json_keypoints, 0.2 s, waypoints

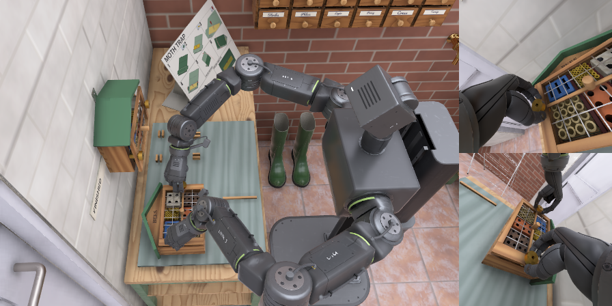R 582 -46 920, 1 1 -100, 26 97 1, 23, tips 13 21 105, 20 57 105, 5 56 105, -8 34 55, -18 33 50. L 581 140 920, 2 0 -100, -97 -22 -2, 22, tips 12 -22 105, 20 -56 105, 5 -56 105, -8 -33 56, -18 -33 50. Base. Camera 457 539 1953, -3 -56 -83, -100 4 1
{"right": {"points": [580.8, -47.2, 1040.1, 576.5, -66.9, 919.8, 587.6, -25.6, 920.3], "thumb": [12.9, 21.1, 104.6], "index": [19.9, 57.1, 104.9], "middle": [5.0, 55.7, 104.8], "ring": [-8.3, 34.0, 55.1], "little": [-17.7, 33.1, 49.6]}, "left": {"points": [578.1, 139.6, 1040.1, 560.6, 135.1, 919.6, 601.2, 144.5, 920.6], "thumb": [12.1, -21.8, 104.7], "index": [19.8, -56.0, 105.3], "middle": [5.1, -56.1, 105.2], "ring": [-8.2, -33.4, 55.7], "little": [-18.2, -33.0, 49.7]}, "base": [0.0, 0.0, 0.000]}

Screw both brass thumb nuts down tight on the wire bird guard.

{"right": {"points": [580.7, -49.0, 1040.1, 578.1, -65.5, 919.4, 582.8, -24.1, 920.9], "thumb": [12.9, 23.1, 103.6], "index": [19.9, 58.1, 104.9], "middle": [5.0, 56.7, 104.8], "ring": [-8.4, 34.0, 55.4], "little": [-17.3, 33.1, 49.5]}, "left": {"points": [577.8, 139.1, 1040.2, 568.6, 135.7, 919.8, 594.3, 146.1, 920.7], "thumb": [13.2, -26.8, 103.7], "index": [19.8, -55.0, 105.3], "middle": [5.1, -55.1, 105.1], "ring": [-8.2, -33.4, 54.7], "little": [-18.0, -33.1, 49.6]}, "base": [0.0, -0.1, 0.000]}
